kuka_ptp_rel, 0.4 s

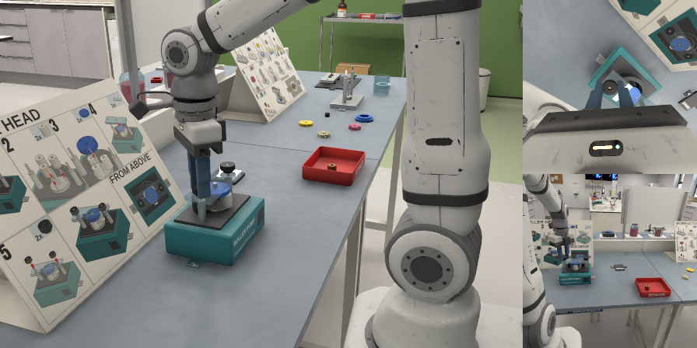R joints 9 1 120 0 60 -51, 434 -59 131, -1 0 -100, 67 -74 0, 27. Torso joints 391. Camera 103 647 484, 28 -88 -39, -95 -30 -1

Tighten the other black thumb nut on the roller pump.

PTP_REL {A1 -0.28, A2 -0.11, A3 0.15, A4 -0.44, A5 -0.24, A6 51.90}
GRIP(0.0)
